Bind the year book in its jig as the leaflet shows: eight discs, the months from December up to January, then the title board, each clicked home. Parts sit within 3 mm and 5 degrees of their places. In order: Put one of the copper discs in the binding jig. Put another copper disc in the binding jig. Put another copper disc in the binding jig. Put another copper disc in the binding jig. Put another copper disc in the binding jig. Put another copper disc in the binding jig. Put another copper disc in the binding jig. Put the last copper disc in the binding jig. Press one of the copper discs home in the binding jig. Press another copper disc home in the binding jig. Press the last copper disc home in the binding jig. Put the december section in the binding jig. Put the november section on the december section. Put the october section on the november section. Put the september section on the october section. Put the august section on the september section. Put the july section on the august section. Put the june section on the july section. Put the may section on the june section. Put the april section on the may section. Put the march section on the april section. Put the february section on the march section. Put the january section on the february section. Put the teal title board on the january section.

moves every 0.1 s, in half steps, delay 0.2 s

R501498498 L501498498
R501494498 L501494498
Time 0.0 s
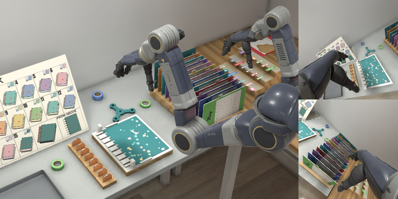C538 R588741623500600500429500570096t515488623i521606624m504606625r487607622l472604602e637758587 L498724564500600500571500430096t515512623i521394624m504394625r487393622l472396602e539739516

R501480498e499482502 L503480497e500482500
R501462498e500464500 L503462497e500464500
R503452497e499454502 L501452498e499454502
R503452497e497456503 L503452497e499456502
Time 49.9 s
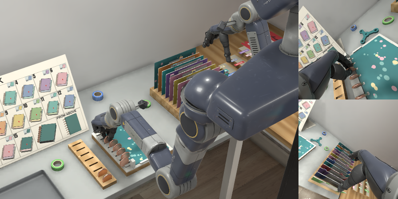C538 R567728613500600500441500581096t515488623i521606624m504606625r487607622l472604602e609744569 L472796574500600500559500419001t514461624i523445625m506445626r490457556l478458551e527754486

L500478500t500503500i500497500m500497500
L498470493t500503500i500496500m500496500
L494472467t500503500i500497500r500500501l500500501
L488478436r500500503l500502504
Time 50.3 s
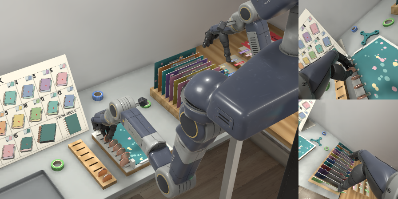C538 R567728613500600500441500581096t515488623i521606624m504606625r487607622l472604602e609744569 L472791574499600500559500419007t514464624i523441625m506441626r490458556l478458551e526754486

L491488410t501502500r500501503l500501503
L495498395r500501506l501502505
L496504391r500501505l500500503
L498508395r500500504l500500503
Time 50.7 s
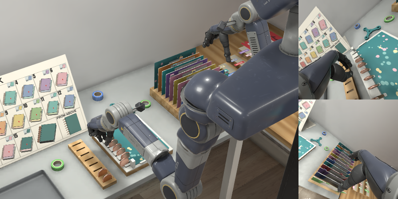C538 R567728613500600500441500581096t515488623i521606624m504606625r487607622l472604602e609744569 L470789556499600500559500419012t515466624i523440625m506439626r490459560l478460555e533756476

L499522419r500500502l500500502
L499534448r500500502
L499536476r500500502l501500501
L499532492l501500501
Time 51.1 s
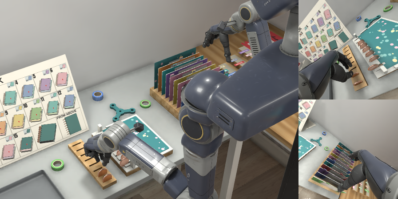C538 R567728613500600500441500581096t515488623i521606624m504606625r487607622l472604602e609744569 L469793538499600500559501419012t515467624i523440625m506439626r490460565l478460558e542757467

L500524497
L503518497l500501501
L504510498
hold
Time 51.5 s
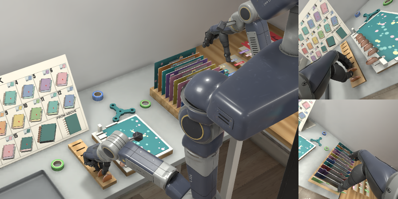C538 R567728613500600500441500581096t515488623i521606624m504606625r487607622l472604602e609744569 L469799537500600500559500419012t515467624i523440625m506439626r490460566l479461559e543756466

L501500498
hold
Lt500496500i500504500m500505499
Lt500495500i500505500m500506499
Lt500495500i500505500m500506500
Lt500495500i500505500m500505500
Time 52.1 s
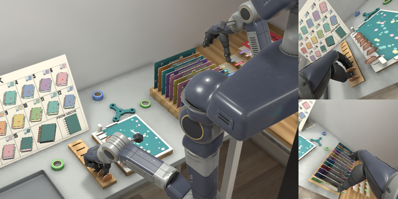C538 R567728613500600500441500581096t515488623i521606624m504606625r487607622l472604602e609744569 L469800537499600500559500419008t515465625i523442625m506442625r490460566l478461560e543756466

L501498498t500500499i500505500m500499500
L501498498t500495498i500502499m500502499
L501494498501502498500t501488496i499504498m499505497r500500498l501499498
L501484498t502482493i498506496m499508496r500500497
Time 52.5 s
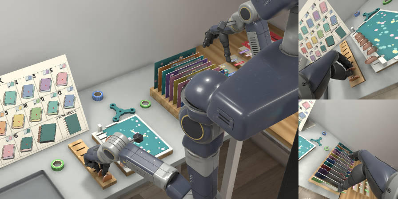C538 R567728613500600500441500581096t515488623i521606624m504606625r487607622l472604602e609744569 L469800537499600500559500419003t515464625i524446626m506445626r490460566l478461560e543756466

L501470498500500500500t502482493i498507496l501499497
L501454506t502483494i498508497m500508496r500500497
L498444522r500500497l500500498
L489460555t501485494i498509497r500500497l500500498
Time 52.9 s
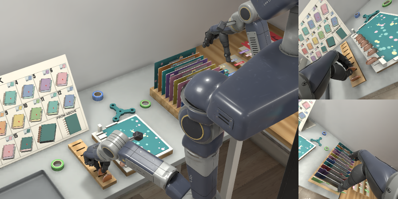C538 R567728613500600500441500581096t515488623i521606624m504606625r487607622l472604602e609744569 L469795537500600500558500419000t515460624i523445625m506446625r490460563l479460557e542757467

L481486587r500500497l500500498
L475498601
L476500602r500499497l500499498
L482502599
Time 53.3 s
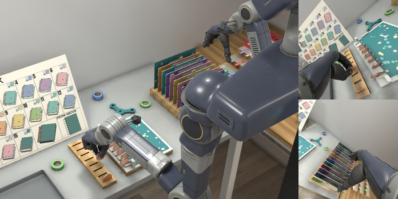C538 R567728613500600500441500581096t515488623i521606624m504606625r487607622l472604602e609744569 L466789552500600500558500419000t515461624i523445625m507446625r490460560l479460554e531756478

L488504591
L508512566r500499498l500499498
L525520539
L520516516
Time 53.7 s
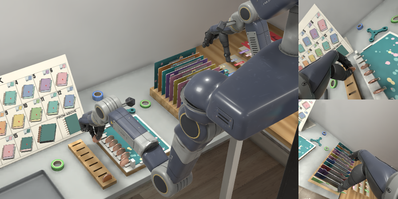C538 R567728613500600500441500581096t515488623i521606624m504606625r487607622l472604602e609744569 L462790573500600499558499419000t515461624i523445625m507446625r490459557l478459552e522752490

L509504502
hold
hold
L500506500
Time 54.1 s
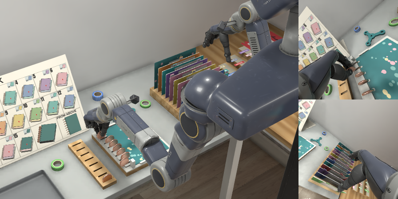C538 R567728613500600500441500581096t515488623i521606624m504606625r487607622l472604602e609744569 L466792576500600500558500419000t515461624i523445625m507446625r490458556l478458551e523752490

L500510500
L503506503
L505500504
L506500508
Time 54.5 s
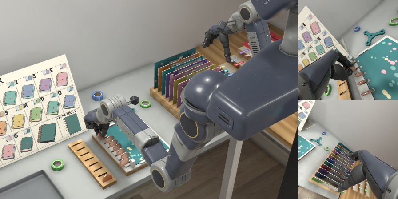C538 R567728613500600500441500581096t515488623i521606624m504606625r487607622l472604602e609744569 L466794577500600500558500419000t515461624i523445625m507446625r490458556l478458551e523752490

L506500508
L506500508
L505498507
L505498507
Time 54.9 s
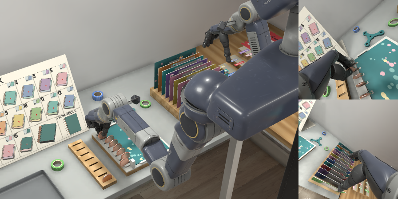C538 R567728613500600500441500581096t515488623i521606624m504606625r487607622l472604602e609744569 L467794578500600500558500419000t515461624i523446625m507446625r490458556l478458551e523751491

L505500507
L507502501
L508502494
L506502492
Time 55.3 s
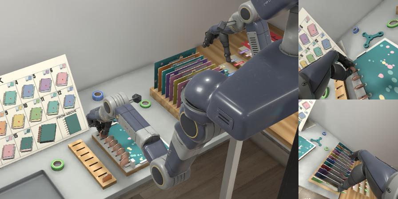C538 R567728613500600500441500581096t515488623i521606624m504606625r487607622l472604602e609744569 L468794580500600500558500419000t515461624i523446625m507446625r490458556l478458551e523751492

hold
hold
hold
L500502497
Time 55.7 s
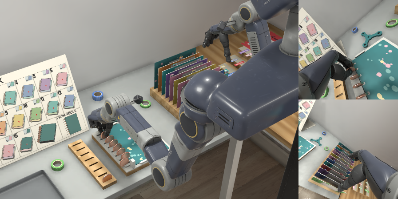C538 R567728613500600500441500581096t515488623i521606624m504606625r487607622l472604602e609744569 L469795579500600500558500419000t515461624i523446625m507446625r490458556l478458551e523752491

L500506497
hold
hold
hold
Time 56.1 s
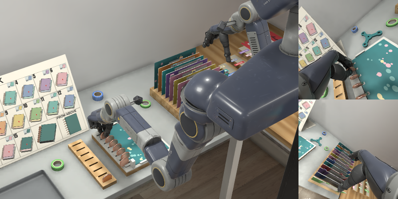C538 R567728613500600500441500581096t515488623i521606624m504606625r487607622l472604602e609744569 L469796579500600500558500419000t515461624i523446625m507446625r490458556l478458551e523752491

L501498498t501492498i499504498m499505498r500499500
L500496500t499500500i500501500m500501500r500500499
L500492500t500501500i500498500m500498500r500501500
L500488500t500502500i500497500m500497500r500501500
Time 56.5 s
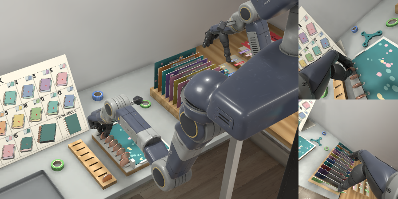C538 R567728613500600500441500581096t515488623i521606624m504606625r487607622l472604602e609744569 L469796579500600500558500419001t515462624i523445625m506445625r490458556l478458551e523752491

L500478500t500503500i500496500m500496500
L499472494m500497500r500499500
L499472466i500498500m500497500r500500503l500501502
L497478433i500499500r500501504l500501503
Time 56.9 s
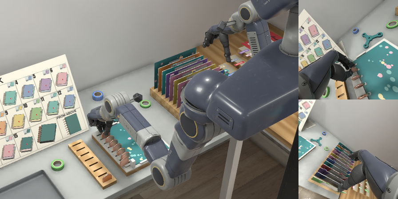C538 R567728613500600500441500581096t515488623i521606624m504606625r487607622l472604602e609744569 L468791579500600500558500419009t515465624i523441625m507441625r490459556l478458551e523751491

L502488409t500501500r500501507l501502506
L511498395l500501504
L514504390r500501503l500500503
L515504393r499500502l500500502
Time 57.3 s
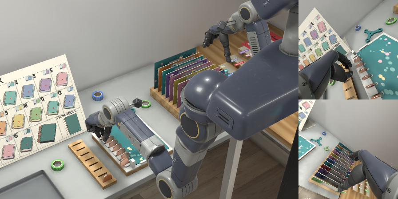C538 R567728613500600500441500581096t515488623i521606624m504606625r487607622l472604602e609744569 L469789561500600500558500419011t515466624i523440625m507440625r491459563l478460556e530755479

L515504393r499500503l501501503
L514506398r500500502
L509520419
L505536447
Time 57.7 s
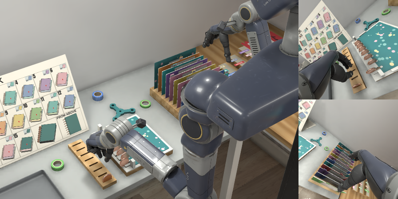C538 R567728613500600500441500581096t515488623i521606624m504606625r487607622l472604602e609744569 L472790537500600500558500419011t515466624i523440625m507440625r490460566l479461559e543756466

L501538473
L499530492
L501524498
L503520500
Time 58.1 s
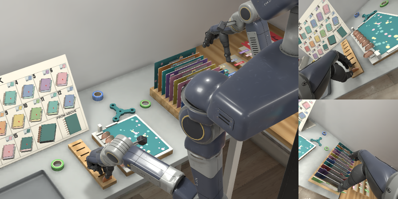C538 R567728613500600500441500581096t515488623i521606624m504606625r487607622l472604602e609744569 L472797530500600500558500419011t515466624i523440625m507440625r490460566l479461560e547756462

L504510498
hold
hold
hold
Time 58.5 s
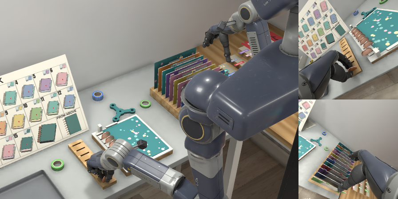C538 R567728613500600500441500581096t515488623i521606624m504606625r487607622l472604602e609744569 L473800530500600500558500419011t515466624i523440625m507440625r490460566l479461560e548756462

Lt500496500i501504500m500505500
Lt500495500i501505500
Li500506500m500506500
Lt500495500i500506500m500506500
Lt501497499i499502499m500502499
